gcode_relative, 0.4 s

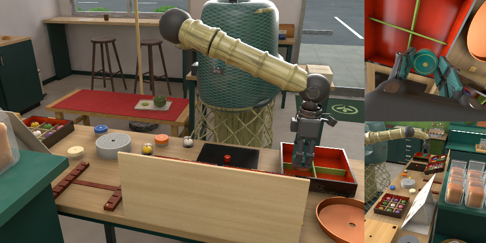R 525 448 932, 0 0 -100, 96 27 0, 55. Base. Camera 1460 552 1460, -78 -46 -42, -50 87 -1

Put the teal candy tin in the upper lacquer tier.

G91 G1 X0.4 Y-2.9 Z-39.4 A0.0 B0.0 C0.0 S50.3
